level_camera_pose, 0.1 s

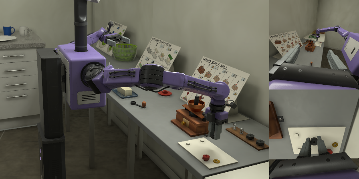R 381 709 1479, 1 100 0, 57 -1 -82, 25. L -66 440 2166, 63 7 -77, -78 7 -62, 94. Base. Camera 784, 1 32 95, 100 -3 0
R595677620501600500557499418025 L484610792563507423422507438094 B500500500

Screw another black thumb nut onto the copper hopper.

R587670631500600499580499441019
